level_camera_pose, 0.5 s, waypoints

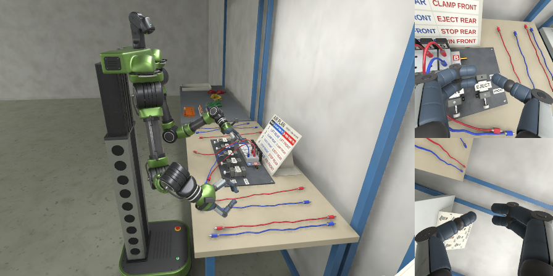R 103 523 678, 94 17 29, 3 -91 42, 23, tips 0 -21 129, 12 20 131, -12 20 130. L 197 592 1274, 68 70 -22, -15 -16 -98, 24, tips 0 21 129, 12 -20 131, -12 -20 131. Base. Camera 804, 0 40 91, 100 0 0
R526631420594517529503409542023t500500500i500500500m500500500 L549648569568570478485484402024t500500500i500500500m500500500 B500500500

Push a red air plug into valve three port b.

R526631420594517529503409542024 L527664525529595491508488401024
